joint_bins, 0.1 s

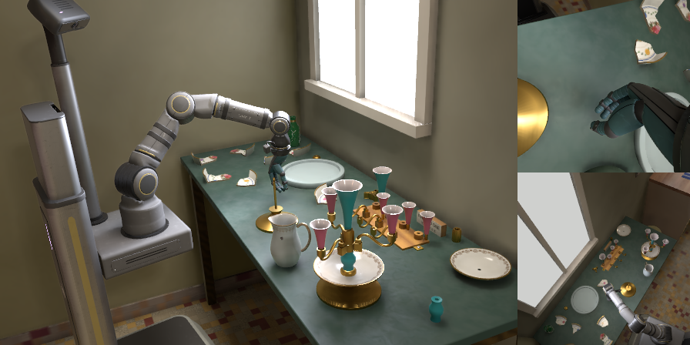R joints -20 42 -50 82 36 74 -128, 500 -122 53, 4 -54 -84, -7 84 -54, 13, tips 13 26 105, 20 52 105, 5 52 105. Torso joints 372. Base. Camera -319 -1462 761, 44 81 -38, 86 -51 -7

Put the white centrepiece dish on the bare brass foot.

128 128 128 128 129 128 128 43 128 128 128 128 128 128 128 128 128 132 128 128 128
